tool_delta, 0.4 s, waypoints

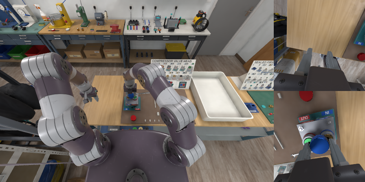R -47 691 445, 1 100 -1, -100 1 4, 49. L -317 646 373, 0 100 2, 100 0 4, 37. Base. Head 0 55. Camera 861, 0 82 57, 100 0 0

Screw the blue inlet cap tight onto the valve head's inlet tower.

R499523500499500489492 L500500500 B500500500 E500500
